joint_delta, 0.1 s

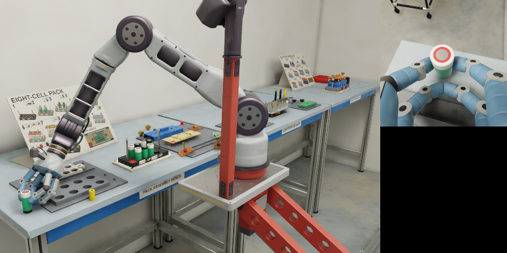R joints -42 50 100 83 39 -44, 642 556 892, -18 68 -71, 97 26 0, 19, tips 18 -18 146, 18 17 146, -18 5 141, -18 -5 141. Torso joints 450. Base. Camera -374 989 1430, 64 -72 -29, -74 -67 1

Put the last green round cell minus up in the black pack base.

R500466509442493564485t500529485i500462478m500475485r500525485
